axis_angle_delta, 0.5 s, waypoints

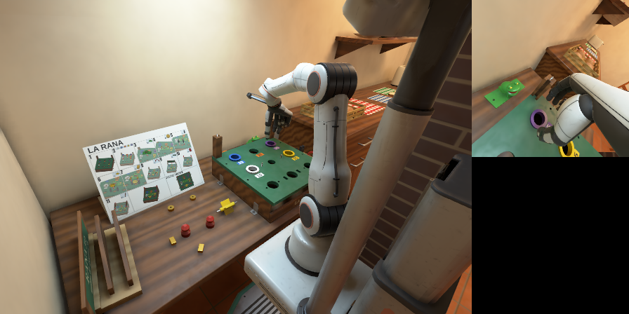R 587 -352 182, 2 0 -100, 26 -97 1, 74, tips 21 19 177, 34 114 178, 9 114 178, -14 57 88, -30 56 80. Base. Camera -142 527 705, 64 -56 -52, -63 -77 5

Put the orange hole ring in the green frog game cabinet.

position: 0.6 0.8 6.0; rotation: 0.63 0.77 0.11 0.2; thumb: 0.0 0.0 0.0; index: 0.0 0.0 0.0; ring: 0.0 0.0 0.5; little: 0.1 0.0 0.4
base: 0.0 0.0 0.0
